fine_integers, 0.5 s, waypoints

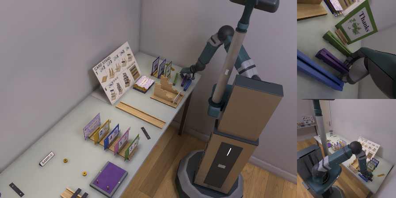R 411 413 21, 28 -10 -96, 33 95 0, 33, tips 15 23 124, 21 71 125, 4 71 125. Base. Camera -1213 293 1279, 70 18 -69, 31 -95 7
41116,41349,2150,4698,28095,-703,3265,1482,2297,12392,2087,7063,12519,443,7061,12490,0,0,0

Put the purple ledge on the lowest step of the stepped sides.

41111,41350,2166,4697,28093,-701,1818,1501,2990,12392,2084,6241,12522,446,6242,12494,4,0,0
